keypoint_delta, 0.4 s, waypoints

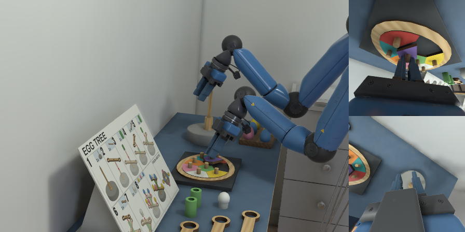R 121 482 1922, -46 88 8, -41 -30 86, 28. L 158 624 1685, -47 86 -18, 36 0 -93, 12. Base. Camera 686, 1 28 96, 100 -5 0

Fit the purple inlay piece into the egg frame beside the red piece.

R500500500 L500508500496500510505500487 B500500500
